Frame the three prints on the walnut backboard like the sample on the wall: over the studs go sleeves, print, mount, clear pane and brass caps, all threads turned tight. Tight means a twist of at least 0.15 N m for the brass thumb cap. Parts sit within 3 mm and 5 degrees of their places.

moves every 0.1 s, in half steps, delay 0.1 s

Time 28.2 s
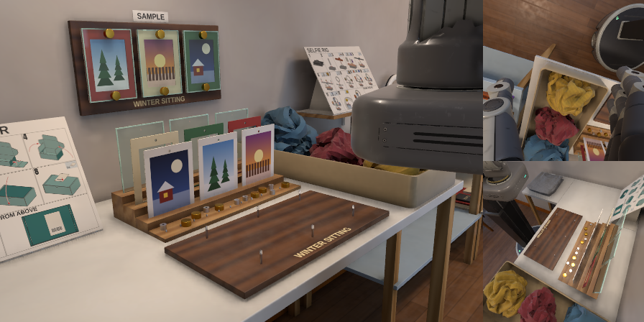C515 R659525526500600500450500414152t500408676i530590678m500590678r470590678e599417458

hold
Ri500503499r500503499
Ri500513494r500513494
Ri500520490r500520490
Ri500528482r500528482
Ri500522485r500522485
Ri500515489r500515489
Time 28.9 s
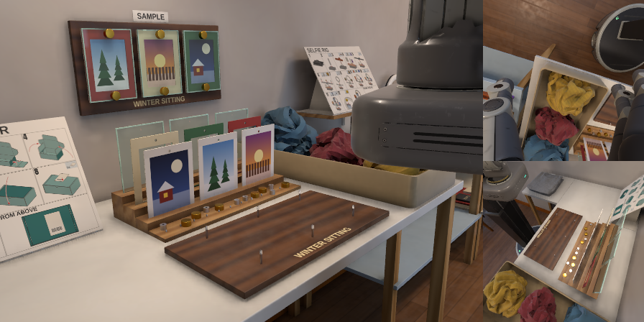C515 R659525526500600500450500414152t500407676i530617663m500590678r470617663e599417458

Ri500507494r500507494
hold
Ri500502498r500502498
Ri500503497r500503497
hold
Ri500504496r500504496e502492504
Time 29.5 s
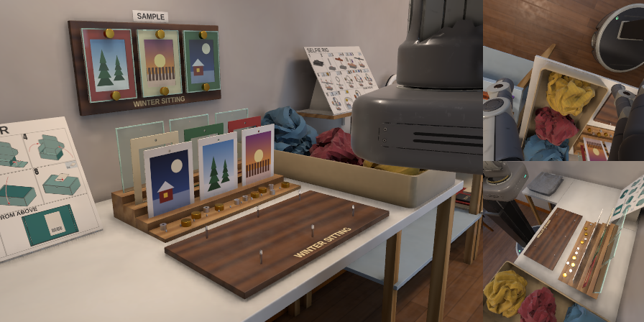C515 R659525526500600500450500414152t500407676i530621660m500590678r470621660e599417458

R500502500e504486506
Ri500503497r500503497e503482508
Re503482508
Re505478508
Re505476510
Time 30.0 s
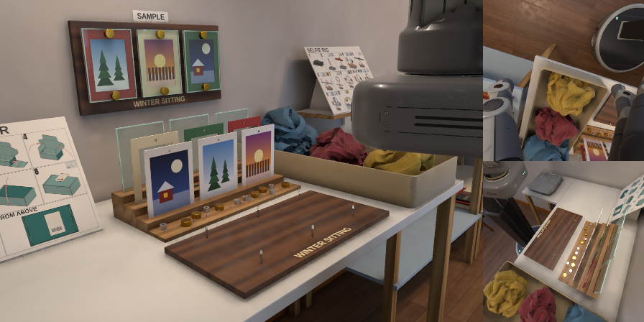C515 R659525526500600500450500414152t500407676i530620661m500590678r470620661e601412460

Ri500503497r500503497e505474512
Re507474513
Re507474513
Ri500503497r500503497e507474513
Re507474513
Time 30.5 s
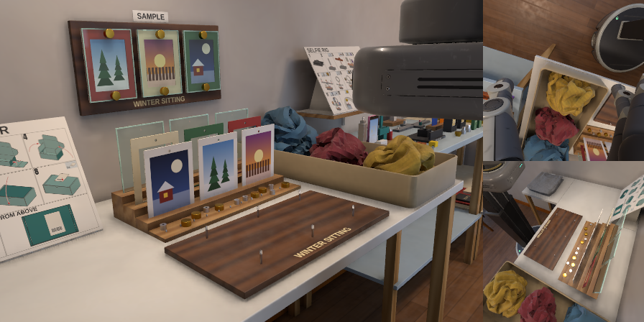C515 R659525526500600500450500414152t500407676i530619662m500590678r470619662e602405464

Ri500503497r500503497e507476513
Ri500503497r500503497e507476513
Re507476513
Re507478511
Re507482509
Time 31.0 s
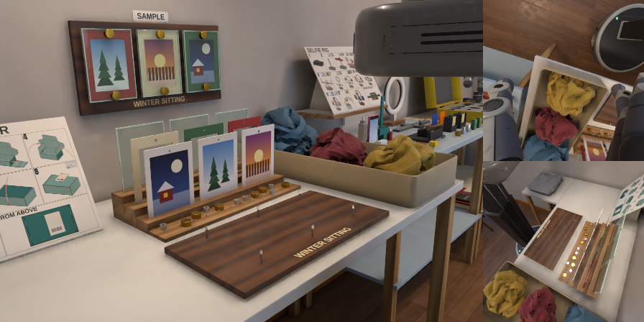C515 R659525526500600500450500414152t500407676i530616665m500590678r470616665e605398467

Ri500506495r500506495e505484508
R498498500e504488506
R498496500e502490504
Ri500505496r500505496e502494502
Ri500505496r500505496
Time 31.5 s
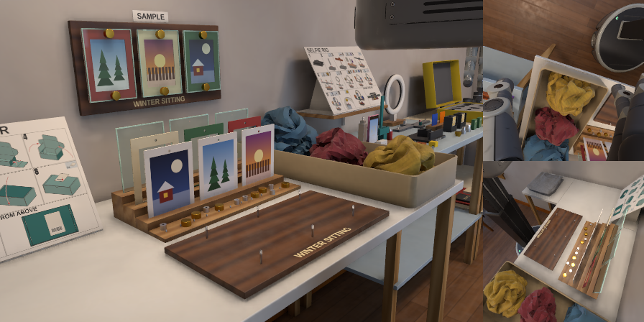C515 R659525526500600500450500414152t500407676i530618663m500590678r470618663e606395469

Ri500505496r500505496
Ri500504496r500504496
hold
hold
R488500499500486500500t500506500m500494500
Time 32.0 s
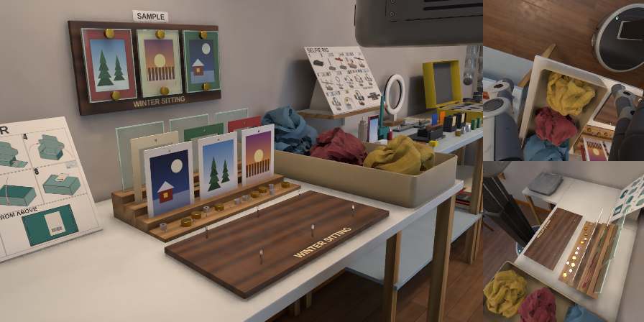C515 R659525526500600500450500414152t500407676i530624658m500590678r470624658e606395469

R474502500500470500500t500512500m500488500
R452502498500446500500t500511500m500489500
R434502497500426500500t500510499m500490499
R424504496500414500500t500508499m500490499e491474479
R420504498500408500500t500507500m500489500e495474480
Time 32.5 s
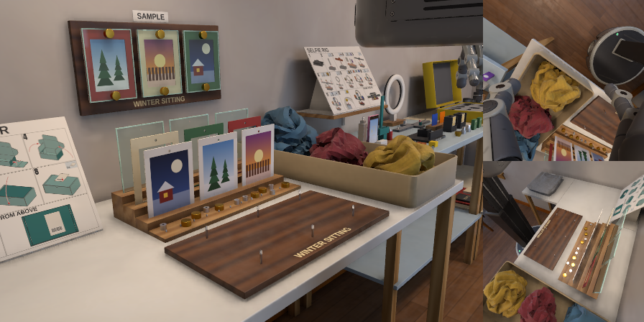C515 R647526525500600500496500400131t500421676i530624657m500575678r470624657e603390465

R420504498500408500500t500506500m500488500e493478481
R420504498500408500500t500507500m500488500e493482483
R418504496500406500500t500507500m500488500
R418504496500408502500t500508499m500488500
R418504498498408502500t500508499m500488500
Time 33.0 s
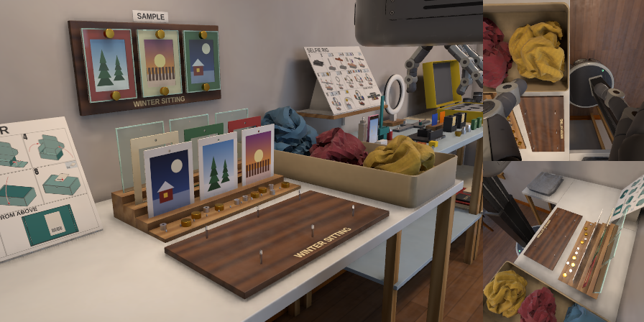C515 R624527525501600501577500437104t500431676i530624657m500558678r470624657e601385461

R420504500500408500500t500509499m500488496e496494494
R418506498500406500500t500509500m500488491e500496494
R420506496500408502500t500510500m500494495
R420504498500408502500t500510500m500497495
R418504496500408500500t500510500
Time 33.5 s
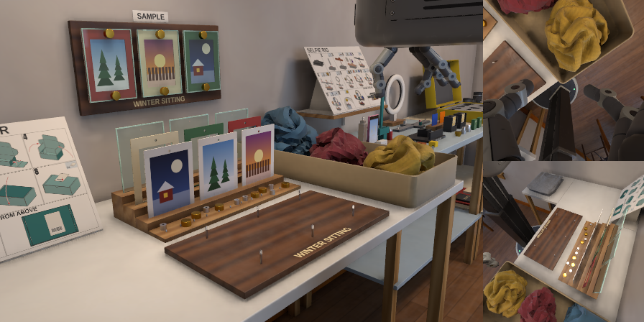C515 R601529524500600500597500523075t500443676i530624657m500541671r470624657e599384460

R418504498500408500500t500511494
R418506496498406500500t500504499m500497499e499508510
R420506496498406500500t500510500i500496504m500487497r500496504
R420506498500408502500t500504494i500501500m500501500r500501500
R418504498500408502500t500508498i500497502m500494499r500497502
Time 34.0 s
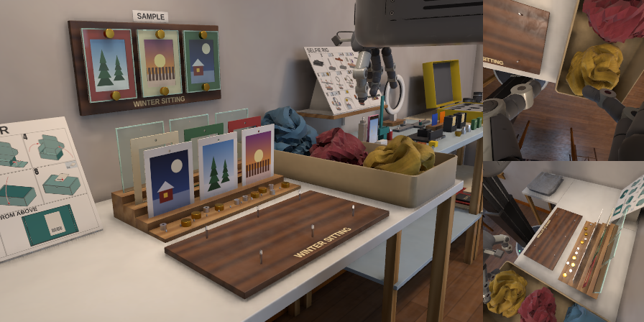C515 R579530523501600500541500591056t500455674i530624658m500534668r470624658e597385463

R418504498500408500500t500511497i500496504m500489497r500496504
R418506498500408500500t500499498i500502498m500503501r500502498e495518520
R418506498500406500500t500497497i500505496m500509502r500505496
R422504498498408500500t500494497
R420504498498408502500i500502498r500502498
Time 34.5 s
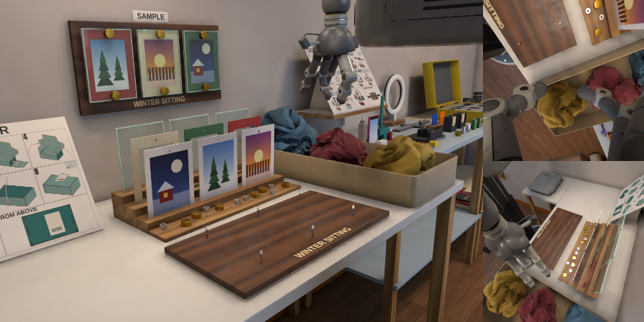C515 R556532522501600500452500588054t500460668i530624658m500537669r470624658e594390469

R418506496500408502500m500502500e488524527
R420506496502406500500i500502498r500502498e484526527
R418504498500406500500i500503497r500503497
R418504498500408500500
R418504498500408500500
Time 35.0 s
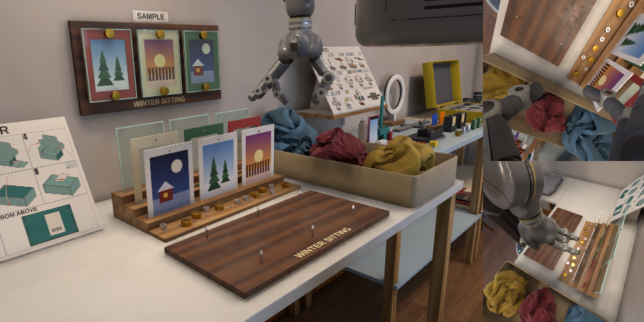C515 R533533521500600500401501516060t500457667i530622659m500541670r470622659e588398476

R420506496500406500500e472532528
R424506498500410502500e474534526
R430504499500420502500e472530522
R448502498502440500500e477520514
R468502498502462500500
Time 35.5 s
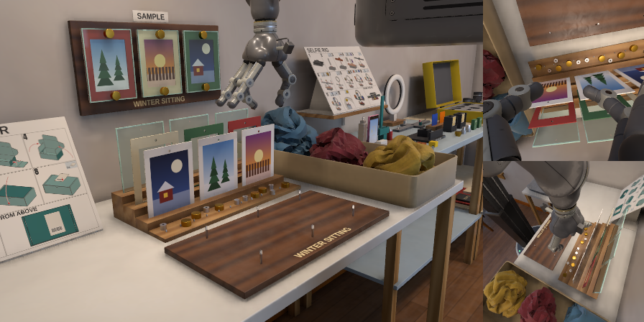C515 R511535521501600500425500434060t500457667i530622659m500541670r470622659e580406482

R484500499500482502500
hold
hold
hold
R504512500t500502498i500502498m500496494r500502498
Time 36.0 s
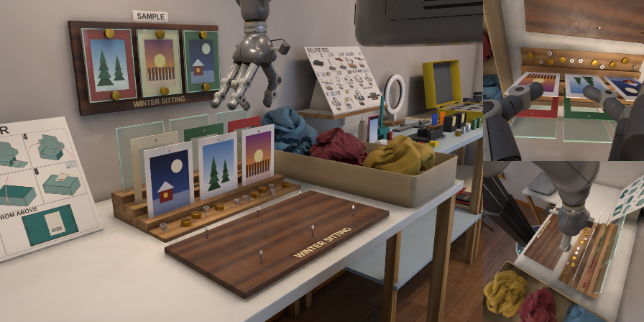C515 R509535520500600500431500428060t500457667i530622659m500541670r470622659e579407483

R508528505500502502500t500512491m500488491
R511550509500504504500m500488492
R515568511502506504500i500503497m500490496r500503497
R517582513502506506500m500493499
R519586513501506508500t500502499m500494499e516558525
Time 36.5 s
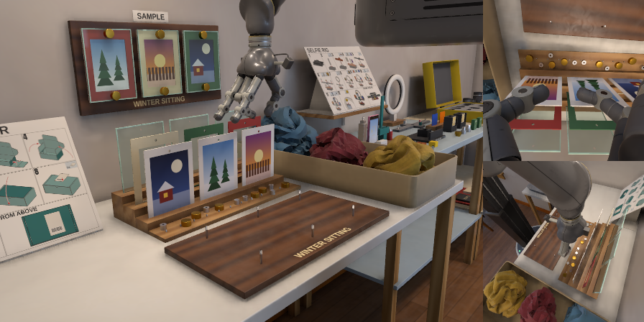C515 R512547523497600500428498430036t500469658i530621660m500528661r470621660e580416488

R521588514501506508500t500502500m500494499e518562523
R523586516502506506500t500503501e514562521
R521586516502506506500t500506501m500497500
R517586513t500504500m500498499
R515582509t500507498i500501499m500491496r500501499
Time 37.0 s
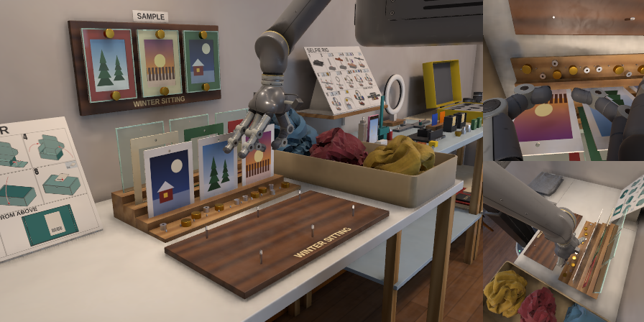C515 R517572527491600500424494435025t500473658i530621661m500521660r470621661e583434494

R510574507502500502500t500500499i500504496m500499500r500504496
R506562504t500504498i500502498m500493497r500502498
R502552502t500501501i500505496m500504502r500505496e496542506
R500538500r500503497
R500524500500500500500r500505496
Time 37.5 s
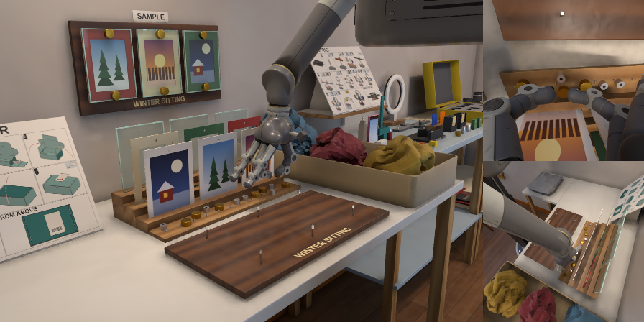C515 R519591528490600501424493435016t500477657i530620661m500517658r470620661e581447496

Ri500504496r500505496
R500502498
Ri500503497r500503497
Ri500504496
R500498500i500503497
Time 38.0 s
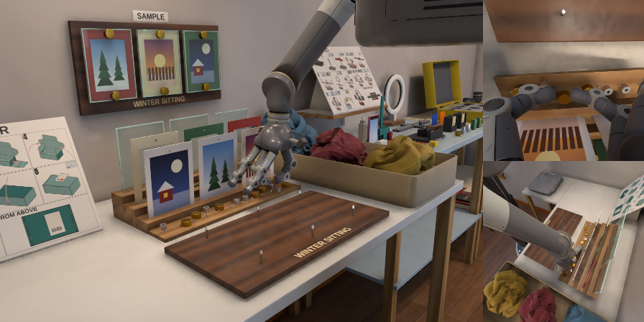C515 R519593528490600501424493435019t500477658i530621660m500520660r470624657e580448496

R500488500
R500474500
R500452500
R500434500i500503497
R500426500
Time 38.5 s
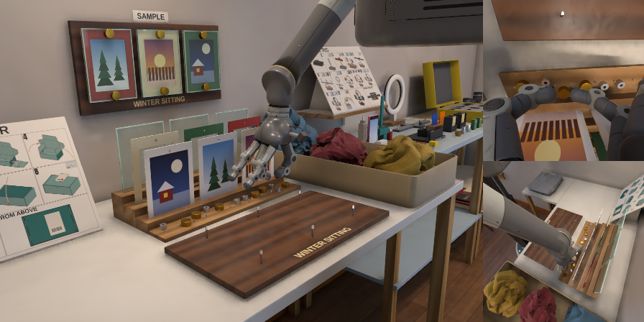C515 R519585528490600501424493435020t500477658i530620661m500520660r470624657e582439495

R500430500e517454489
R500448500i500503497e517468491
R500468500
R500486500i500503497
R500496500i500503497
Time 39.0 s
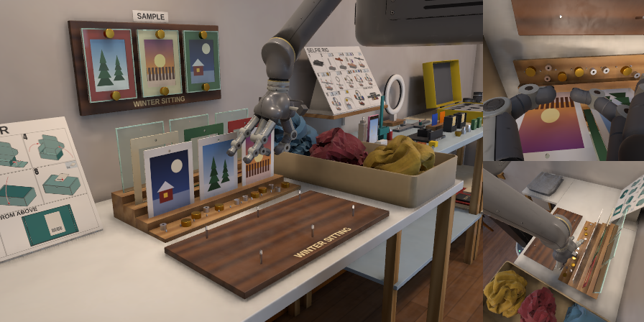C515 R519570528490600501425493435020t500477658i530618663m500520660r470624657e585431493

Ri500503497
R500500500
Ri500505496
R502506502504502502500
R506510506508506507500
R509518511511510515500i500505496
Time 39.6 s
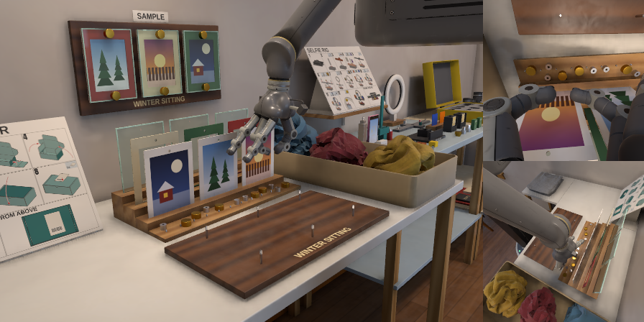C515 R519571529488599504423493436020t500477658i530620661m500520660r470624657e586430493

R513526513515514519500i500504496
R515532517516514521500e518506499
R513534517516512521500i500504496e518516501
R511542513513510517500e518528503
R509550509507506513500
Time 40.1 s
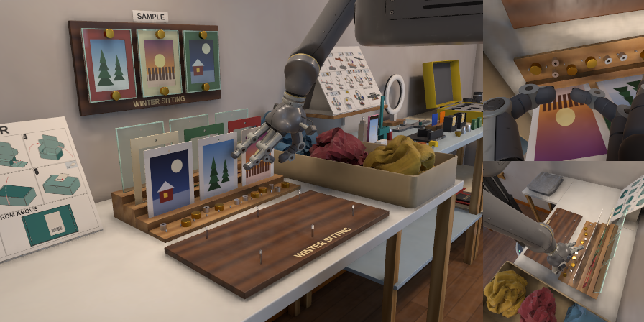C515 R522580534472594519418487445020t500477658i530621660m500520660r470624657e591434493

R505552508504504506500
R502550504
R500538502502500500500
R500524502
R502512500
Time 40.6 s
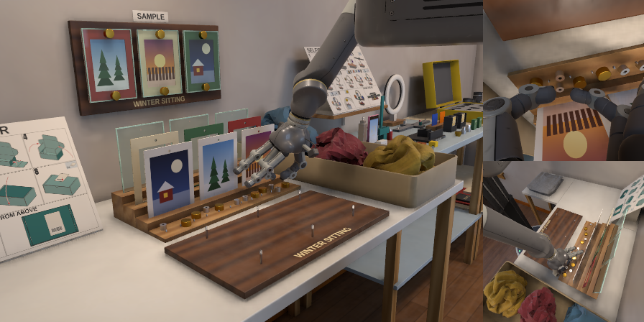C515 R523592535470593521417485446020t500477658i530621660m500520660r470624657e593446494

hold
hold
hold
R500506500
R500512500
R498520500i500505496
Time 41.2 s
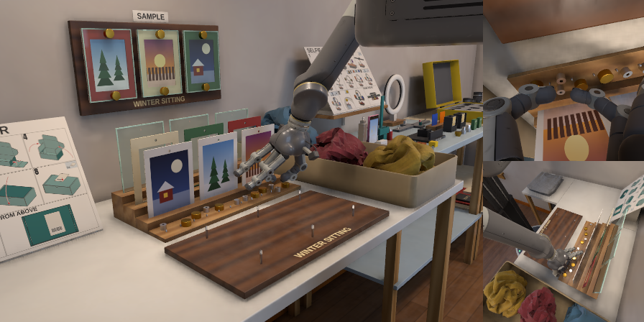C515 R523594535470593521417485446020t500477658i530621660m500520660r470624657e593448495

R498522500
R500518500i500503497
R500514500
hold
hold
